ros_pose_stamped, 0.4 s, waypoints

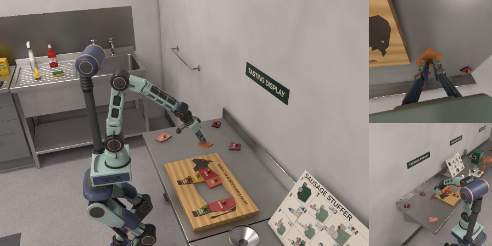R 532 4 89, 46 20 -86, -39 92 0, 15. Base. Camera 155 -1556 1142, 15 85 -50, 98 -19 -2
pose: {position: {x: 0.5325, y: 0.0038, z: 0.0885}, orientation: {x: -0.192, y: 0.946, z: 0.054, w: 0.255}}
gripper: {position: 0.0149}
base: {forward: 0.0000, left: 0.0000, turn_left: 0.000}

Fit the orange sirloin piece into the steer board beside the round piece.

pose: {position: {x: 0.5314, y: -0.0446, z: 0.1195}, orientation: {x: -0.058, y: 0.964, z: 0.018, w: 0.260}}
gripper: {position: 0.0078}
base: {forward: -0.0003, left: 0.0001, turn_left: 0.000}
